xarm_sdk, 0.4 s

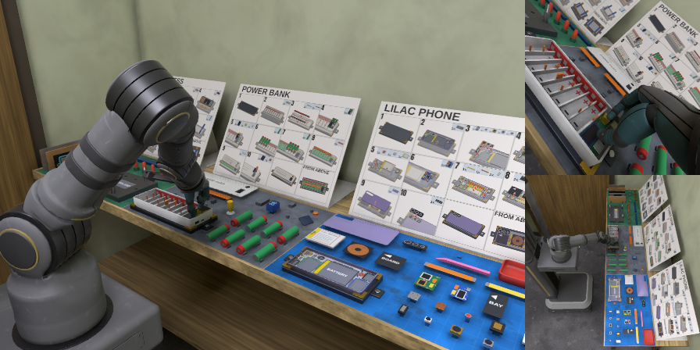R 458 102 37, 5 17 -98, 97 24 9, 11, tips 13 23 105, 13 55 105, 6 37 62. Base. Camera -184 -594 494, 74 57 -37, 60 -80 -2
arm.set_servo_cartesian([458.4, 101.9, 37.0, 174.6, -8.8, 104.9])
arm.set_gripper_position(113)
arm.move_thumb(12.7, 22.8, 104.6)
arm.move_index(13.0, 55.3, 105.0)
arm.move_middle(5.6, 36.8, 62.0)
base.move(0.0, 0.0, 0.0)

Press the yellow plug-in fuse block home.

arm.set_servo_cartesian([457.1, 106.6, 35.9, 174.5, -8.7, 90.2])
arm.move_thumb(12.5, 22.4, 104.5)
arm.move_index(12.0, 55.3, 105.9)
arm.move_middle(5.5, 36.8, 61.2)
